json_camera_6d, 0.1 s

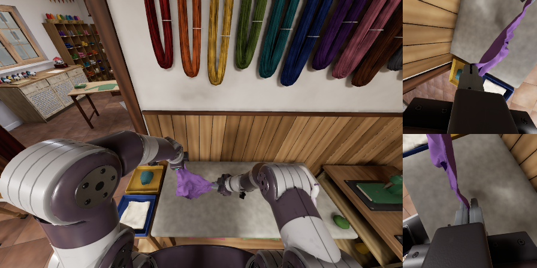R 71 287 747, -55 35 76, 34 -74 58, 6. L -99 134 646, 2 38 92, 11 92 -38, 2. Base. Camera 1788, 1 -78 -63
{"right": {"position": [0.071, 0.287, 0.747], "rotation": [-0.765, -0.578, -0.286, 0.342, -0.740, 0.579], "gripper": 0.006}, "left": {"position": [-0.099, 0.134, 0.646], "rotation": [0.993, -0.115, 0.021, 0.115, 0.916, -0.384], "gripper": 0.002}, "base": [0.000, 0.000, 0.000]}

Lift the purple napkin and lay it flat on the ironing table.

{"right": {"position": [0.081, 0.276, 0.739], "rotation": [-0.825, -0.504, -0.258, 0.297, -0.773, 0.561], "gripper": 0.003}, "left": {"position": [-0.107, 0.139, 0.648], "rotation": [0.994, -0.111, -0.007, 0.099, 0.913, -0.395], "gripper": 0.003}, "base": [0.000, 0.000, 0.000]}
